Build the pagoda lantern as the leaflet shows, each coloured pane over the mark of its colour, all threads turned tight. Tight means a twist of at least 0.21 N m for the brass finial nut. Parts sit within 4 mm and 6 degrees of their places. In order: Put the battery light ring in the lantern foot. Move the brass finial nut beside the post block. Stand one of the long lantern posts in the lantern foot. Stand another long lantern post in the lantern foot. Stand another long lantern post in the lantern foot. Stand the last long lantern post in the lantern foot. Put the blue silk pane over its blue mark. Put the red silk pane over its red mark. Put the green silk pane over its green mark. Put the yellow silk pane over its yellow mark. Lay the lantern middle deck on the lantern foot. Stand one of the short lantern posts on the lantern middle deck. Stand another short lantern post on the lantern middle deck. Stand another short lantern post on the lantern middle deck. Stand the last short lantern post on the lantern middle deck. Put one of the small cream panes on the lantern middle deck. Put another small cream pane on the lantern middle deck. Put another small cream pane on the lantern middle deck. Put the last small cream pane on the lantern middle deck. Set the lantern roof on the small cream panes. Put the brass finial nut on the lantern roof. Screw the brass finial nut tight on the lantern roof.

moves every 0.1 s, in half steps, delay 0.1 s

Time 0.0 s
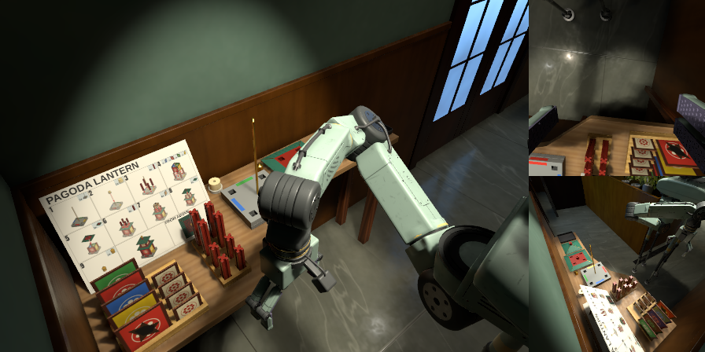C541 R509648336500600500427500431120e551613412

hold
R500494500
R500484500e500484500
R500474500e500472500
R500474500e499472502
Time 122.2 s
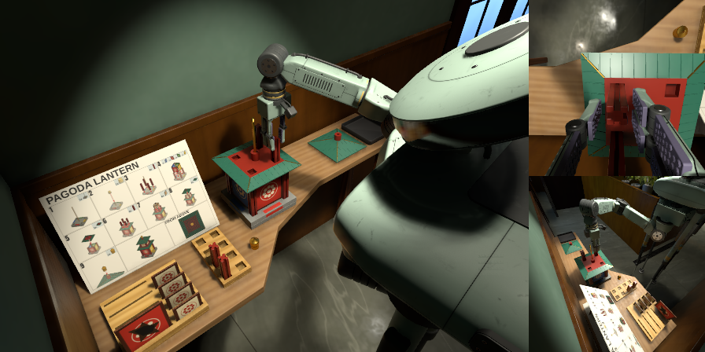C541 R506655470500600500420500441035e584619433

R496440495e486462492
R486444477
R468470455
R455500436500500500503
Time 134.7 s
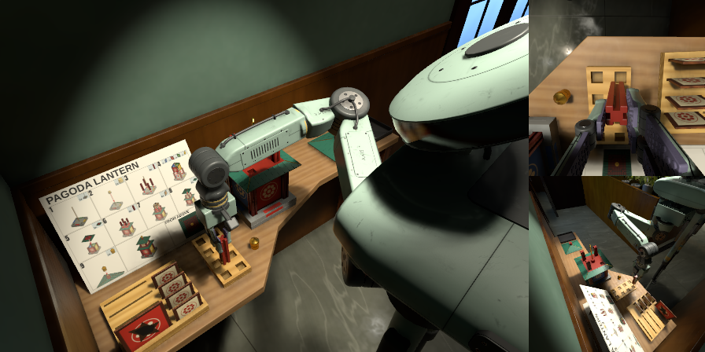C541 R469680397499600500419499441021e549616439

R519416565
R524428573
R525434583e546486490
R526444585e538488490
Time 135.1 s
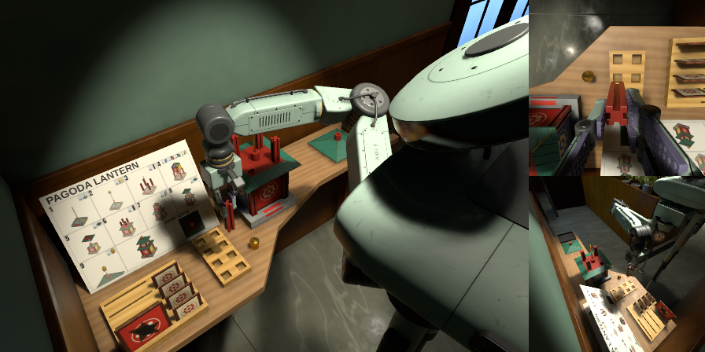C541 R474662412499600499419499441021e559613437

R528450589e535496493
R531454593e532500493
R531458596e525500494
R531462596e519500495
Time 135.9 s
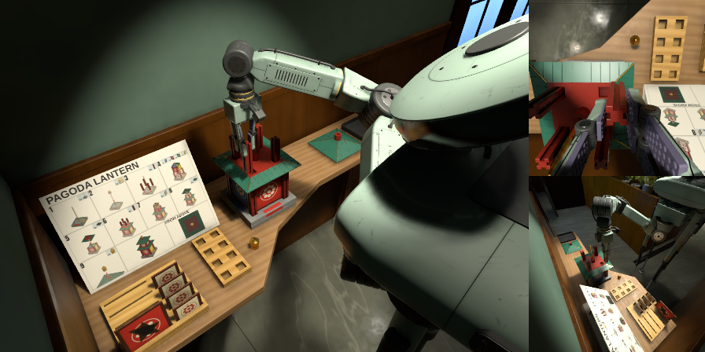C541 R486645451500600499419499441021e570612435

R508522526
R501518510
hold
hold
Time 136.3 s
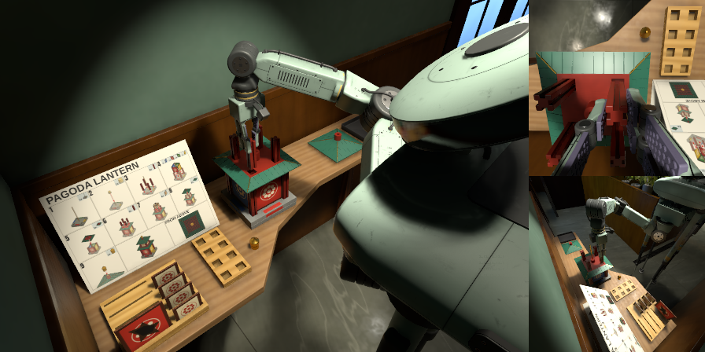C541 R488649457500600500419500441021e571614436

hold
R498508499
R497518498501500498500
R498524499
R501524498
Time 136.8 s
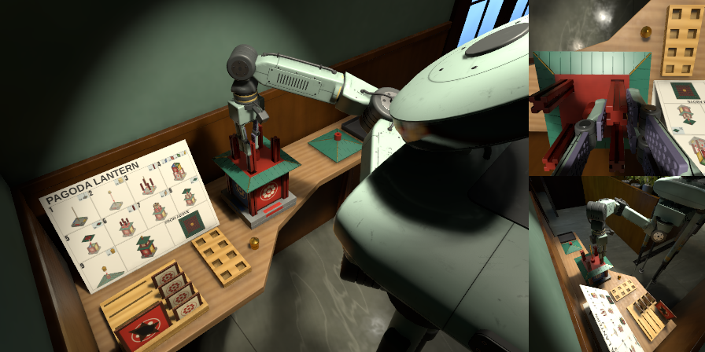C541 R487651457501600501419501441021e571615436

R500524500
R500520500
R500512500
R500504500
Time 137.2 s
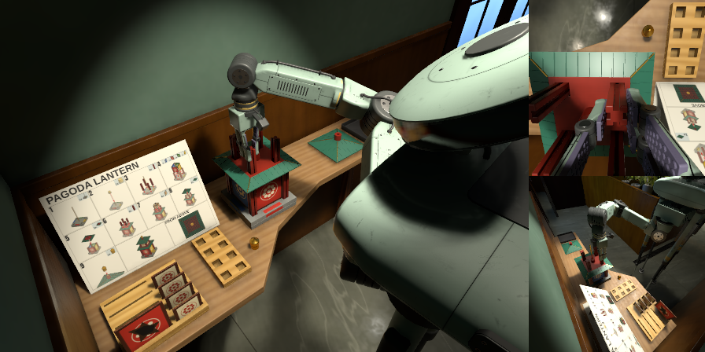C541 R487656457501600500419501441021e572618437

hold
hold
R500500500500500500514
hold
hold
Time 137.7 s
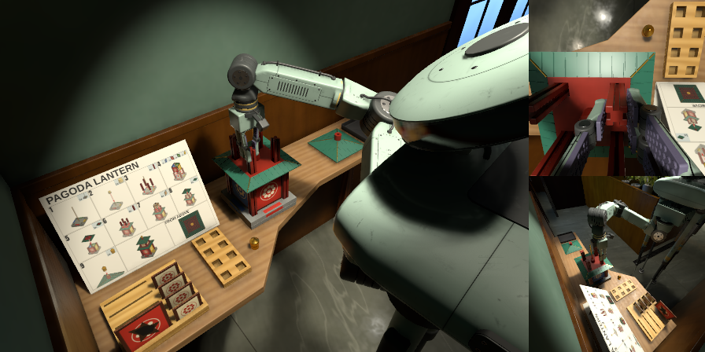C541 R487656457501600500419501441024e572618437

hold
hold
hold
R500492500
R500480500
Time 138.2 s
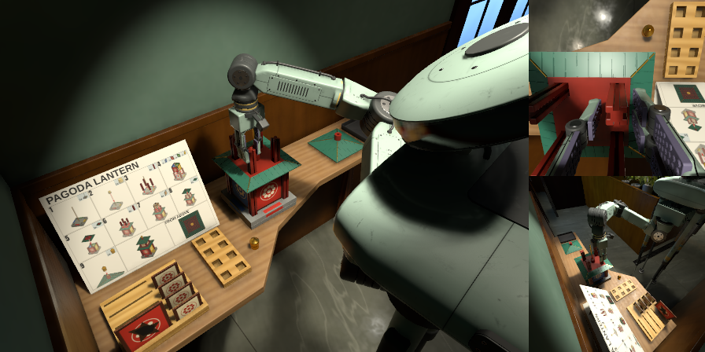C541 R487656457501600500419501441035e572618437

R498462499500496500500e494478494
R497444498500490500500e489468491
R488440493500482500500
R476456486500472500500
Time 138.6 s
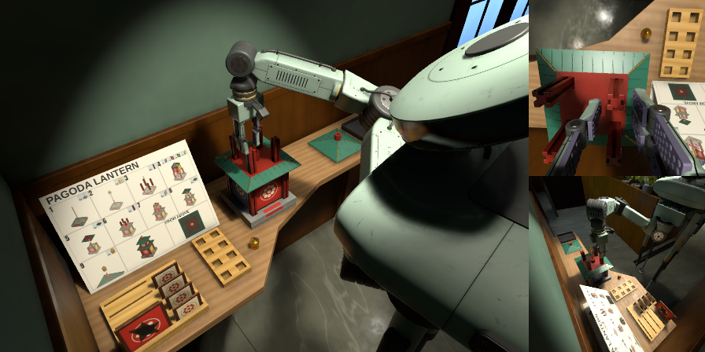C541 R487647456500600500423501437035e570614436

R458482477500466500489
R441512467500464500500
R430532458500462500500e446512512
R429540455500464500500e444514511
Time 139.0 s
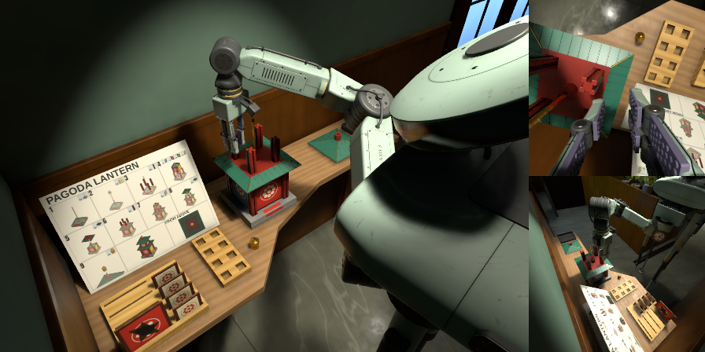C541 R476645450500600500441500419024e562613437

R431540452500464500500e444518511
R433540448499464502500e445520509
R435542445499462502500e445520507
R438542444500464500500e444522504
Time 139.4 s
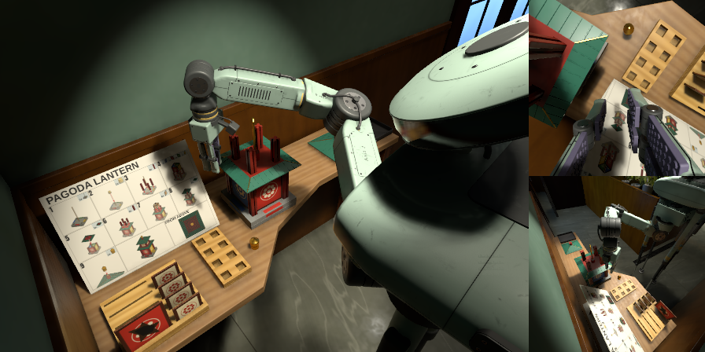C541 R461654439500600500466500406024e549617439

R440542441500464500500e443522501
R444540441499464502500e444520499
R445540437499462502500e445522498
R450540435500464500500e445520495
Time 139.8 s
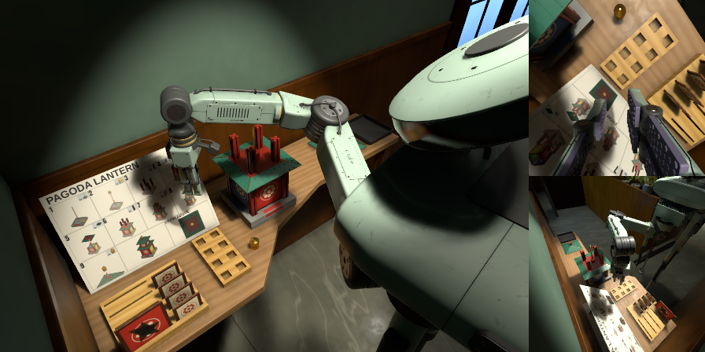C541 R450662428500600500490500401024e537621440

R451542431500464500500e446522493
R453540430499464502500e445520490
R457542428499464502500e446522489
R459542424499464502500e445522486
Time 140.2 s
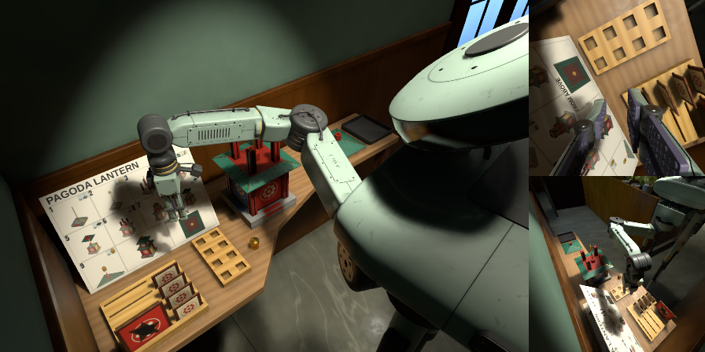C541 R438672411501600500521500402024e524626438

R464542425500464500500
R468544429500464500500
R475550441499466502500
R482560459499468502500
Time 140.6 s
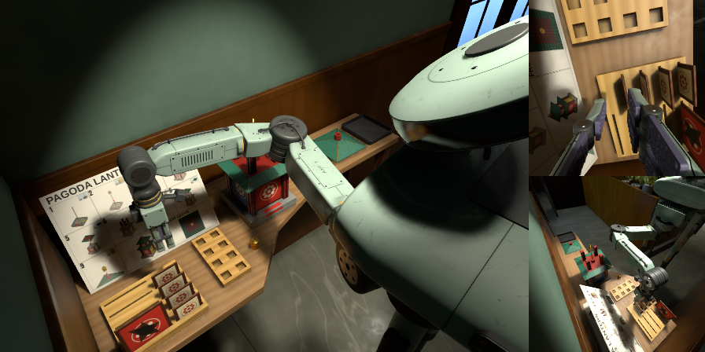C541 R430682395501600500547500412024e512631434

R491554476499472502500e486524496
R496542488500480500500
R499522497500490500500
R500508500
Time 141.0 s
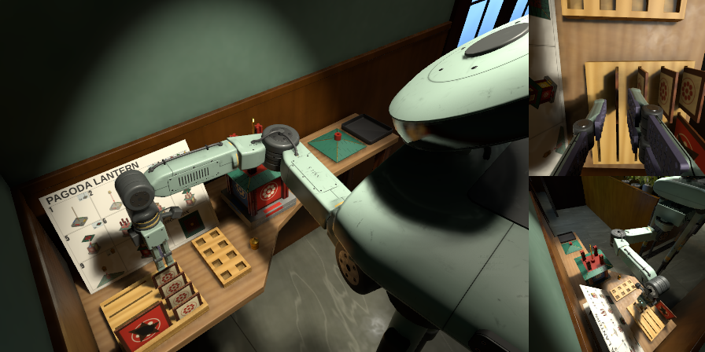C541 R429692390501600500562500421024e508636433

hold
R500500500
hold
R500508500
R498522499499500502500
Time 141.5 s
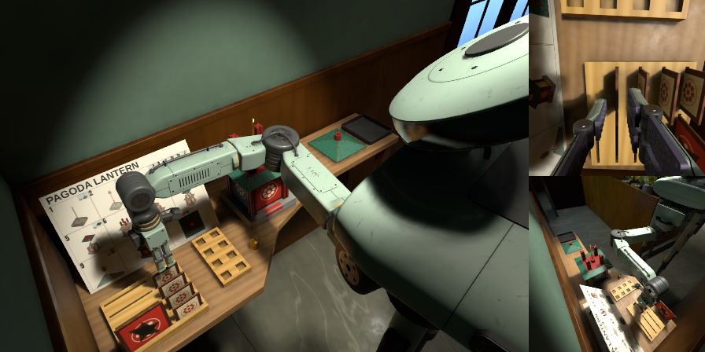C541 R429693390500600500562500422024e508637433

R498536499
R499544502
R500540500
R500528500
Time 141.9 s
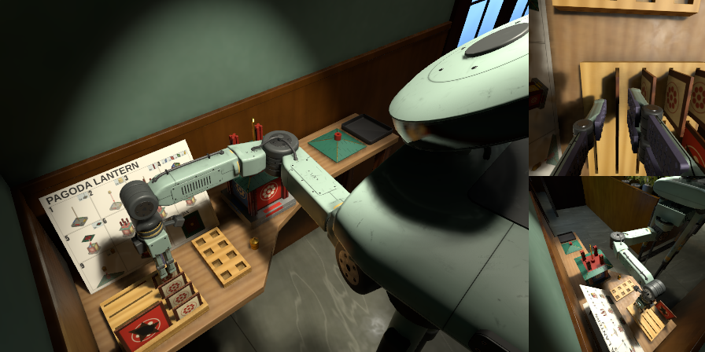C541 R428701390500600499562500422024e508641433

R500514500500500500476
R500508500
R500504500
hold
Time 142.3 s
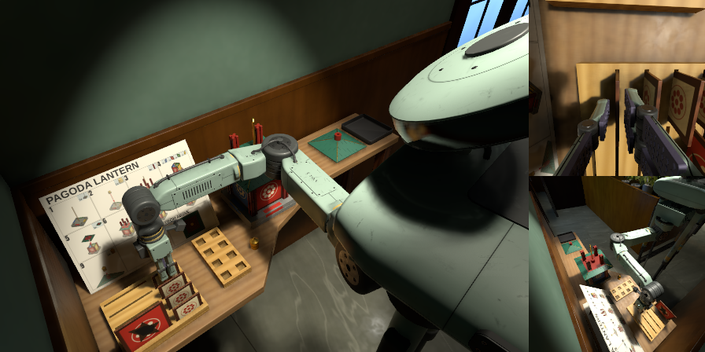C541 R428704390500600499562500422017e508644433

hold
hold
hold
hold
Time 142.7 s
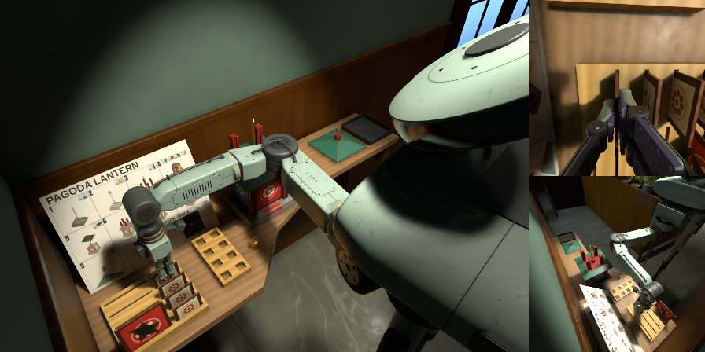C541 R428704390500600499562500422003e508644433

R500486500e498486499
R500466500500502500500e501476498
R500438500500510500500e501466498
R501418503500522500500e502456497
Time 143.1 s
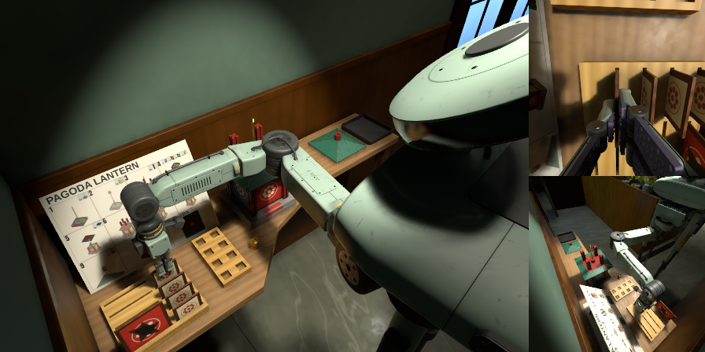C541 R428699390499600500561500421003e508641433

R506404510500530500500
R516412519501536498500
R529420541500540500500
R542434558500540500500e553466517
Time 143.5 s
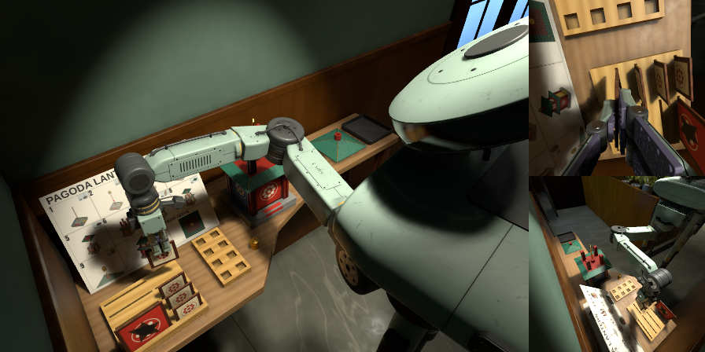C541 R431679393499600500540500409003e510632433

R549446569498538499500e565468520
R554448574499538497500e567470517
R556448578501540498500e569470513
R556448578501540498500
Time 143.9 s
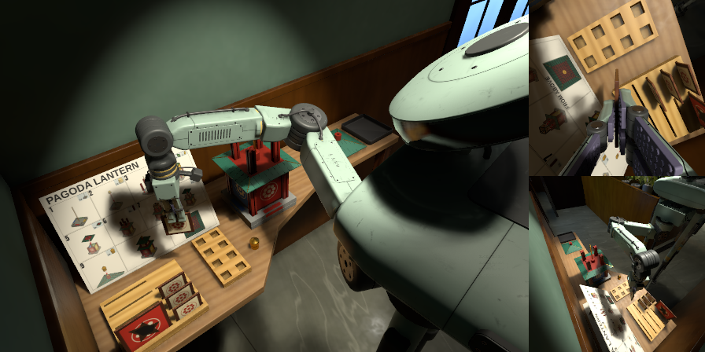C541 R442667409499600500512500401003e524625437

R554448577501538498500
R554448577500538500500
R554448577500540500500e558474500
R555448575501538498500e554468495
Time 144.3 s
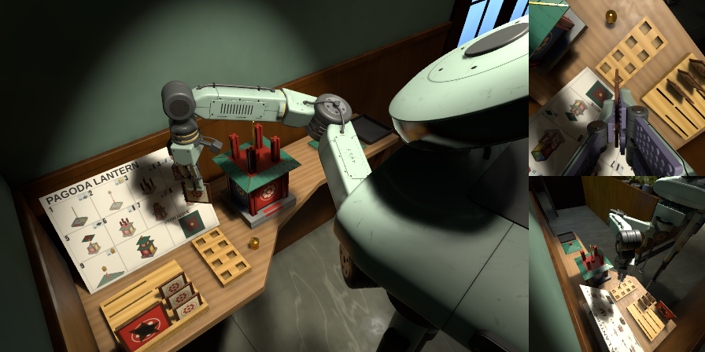C541 R452657424499600500486500401003e538620439

R554448574501538498500e549470492
R554448577500540500500e545474492
R554448577500538500500e540474491
R555448575501538498500e532472489
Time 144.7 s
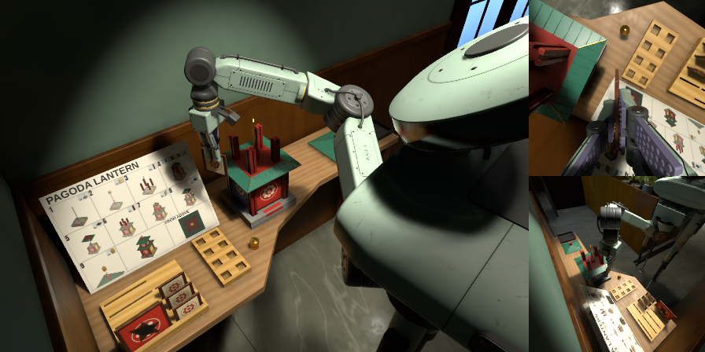C541 R465644443499600500454499411003e550614438

R554446577501540498500e529472487
R552452573501538498500e522476487
R547464565501536498500e518480490
R540480554501534498500e517488491
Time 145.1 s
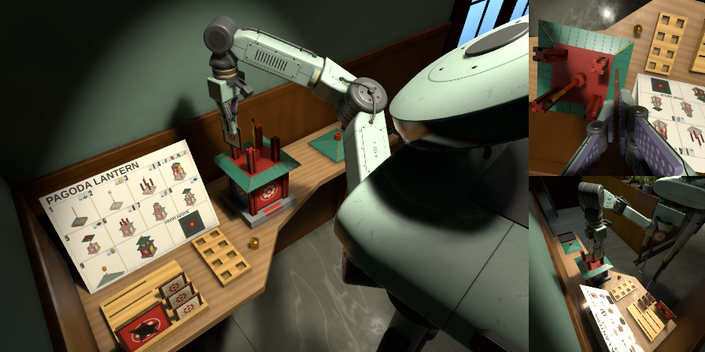C541 R477633459500600499430499428003e556608436

R523500532502524501500
R510514515502516501500
R501514505
hold
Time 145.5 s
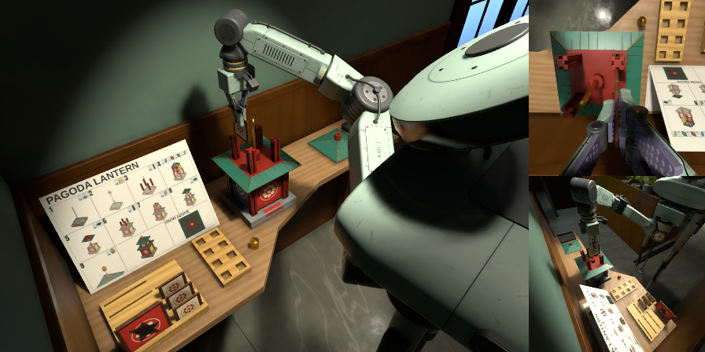C541 R481633465499600500419500441003e559607435

hold
hold
R498506499
R498512499
R500520500
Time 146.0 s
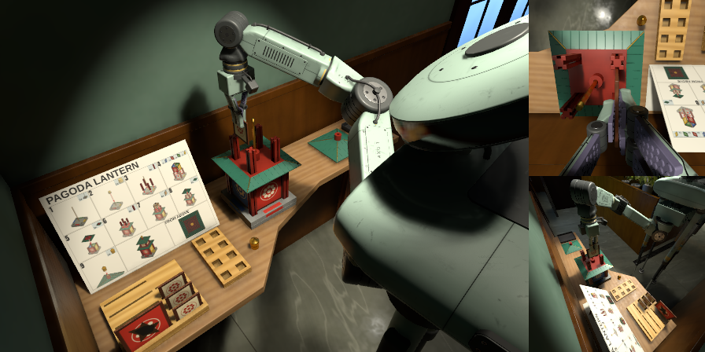C541 R481634465499600500419500441003e559608435

R500524500
R500518500
hold
hold
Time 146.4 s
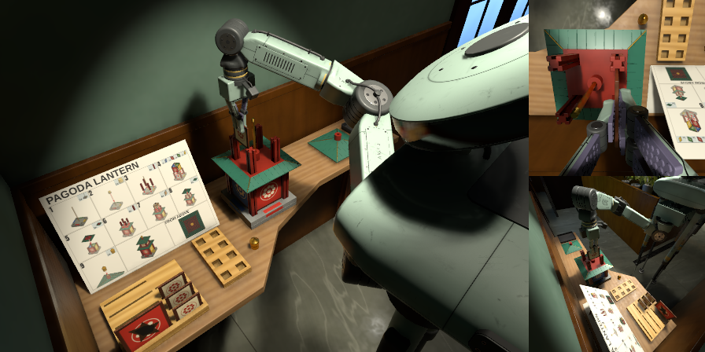C541 R481638465499600500419500441003e560610436

hold
R498512499
R500528500
R500548500e513518505
R500562500
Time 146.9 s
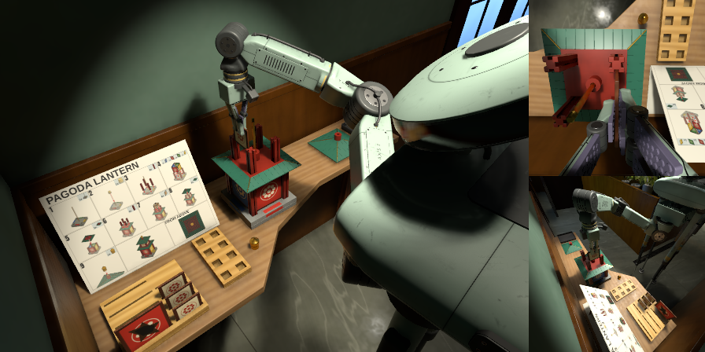C541 R481641465499600500419500441003e561612437

R500564500
R502556501
R502542501
R500526500
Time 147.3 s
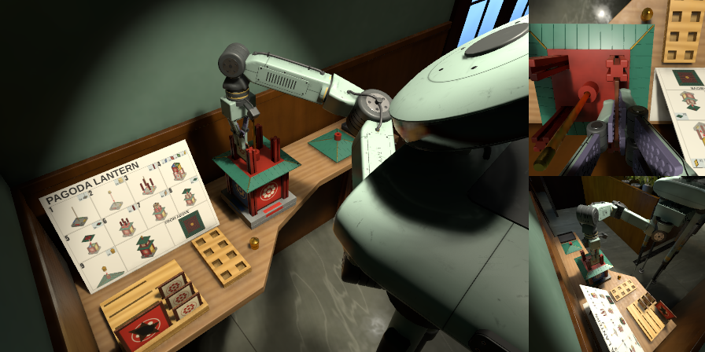C541 R481654465500600500419500441003e564618439

R500510500
hold
hold
R500502500500500500511
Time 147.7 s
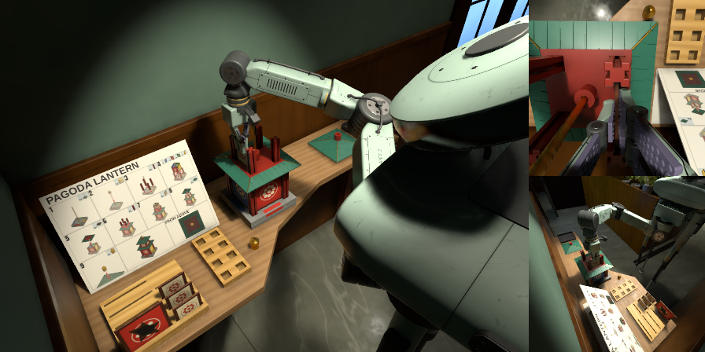C541 R481658465499600500419500441003e565620439

hold
R500500500
hold
R500492500
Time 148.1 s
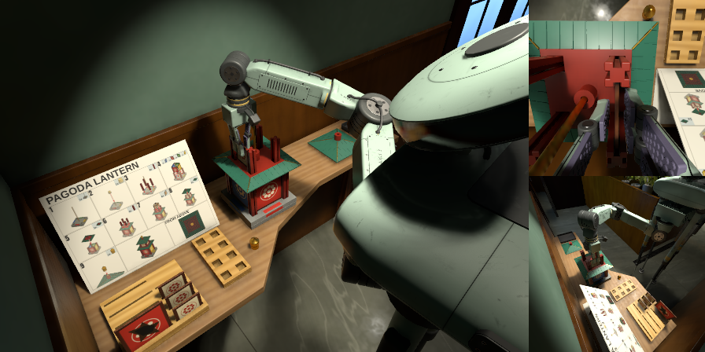C541 R481658465499600500419500441017e565620439

R500480500e496482495
R498462499500496500500
R498442496500490500500
R490440489500482500500
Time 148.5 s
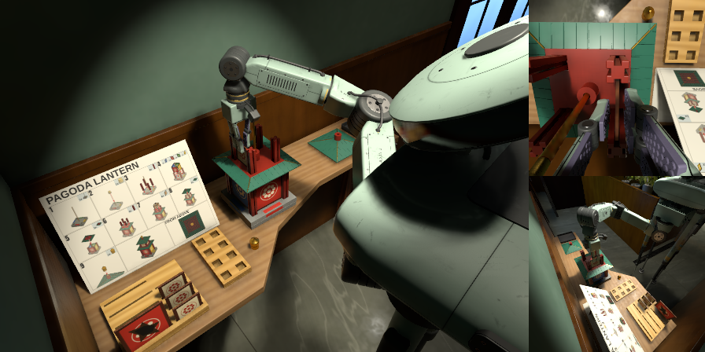C541 R481653465499600500420500440017e564618438

R477454479500472500500
R462484466500464500507e469490500
R449514453501462498500e467502504
R442532442501464498500e463514508
